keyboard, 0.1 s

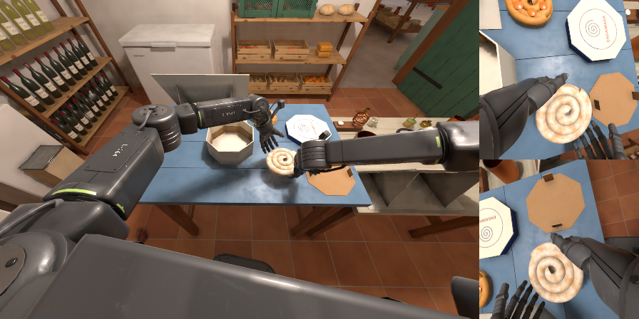R 193 480 357, -33 52 79, 54 79 -30, 24, tips 57 74 73, 27 106 94, 5 116 98, -17 109 93, -38 89 83. L 161 479 403, 62 52 -59, 8 -79 -61, 23, tips 58 -74 73, 26 -105 94, 5 -114 98, -17 -108 94, -37 -90 83. Base. Camera 600, 0 81 59, 100 0 0

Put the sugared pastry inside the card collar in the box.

R> d2 r1 w2 q4 x4 middle 0 -1 0 L> a1 q4 x4 ring 0 1 0
